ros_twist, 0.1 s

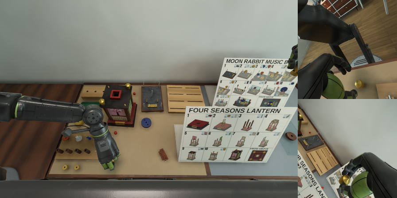R 352 -396 455, 0 0 -100, 92 40 0, 18, tips 15 28 124, 23 61 125, 7 61 125, -10 43 56, -22 42 51. L 204 171 81, -1 0 -100, 93 38 -1, 46, tips 15 -16 124, 24 -77 126, 6 -77 125, -10 -40 66, -21 -39 60. Base. Head 0 55. Camera 94 -1 681, 57 0 -82, 0 -100 0

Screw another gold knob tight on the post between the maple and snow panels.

right_twist: {linear: {x: 0.003, y: 0.004, z: 0.000}, angular: {x: 0.00, y: 0.00, z: 0.00}}
right_gripper: {position: 0.003}
right_thumb: {thumb_x: 0.000, thumb_y: 0.000, thumb_z: 0.000}
right_index: {index_x: 0.000, index_y: 0.000, index_z: 0.000}
right_middle: {middle_x: 0.000, middle_y: 0.000, middle_z: 0.000}
right_ring: {ring_x: 0.000, ring_y: 0.000, ring_z: 0.000}
right_little: {little_x: 0.000, little_y: 0.000, little_z: 0.000}
left_twist: {linear: {x: 0.000, y: 0.002, z: -0.011}, angular: {x: 0.03, y: -0.03, z: 0.06}}
left_gripper: {position: 0.046}
left_thumb: {thumb_x: 0.000, thumb_y: 0.000, thumb_z: 0.000}
left_index: {index_x: 0.000, index_y: 0.000, index_z: 0.000}
left_middle: {middle_x: 0.000, middle_y: 0.000, middle_z: 0.000}
left_ring: {ring_x: 0.000, ring_y: 0.000, ring_z: 0.000}
left_little: {little_x: 0.000, little_y: 0.000, little_z: 0.000}
cmd_vel: {linear: {x: 0.000, y: 0.000}, angular: {z: 0.00}}
head: {pan: 0.00, tilt: 0.00}
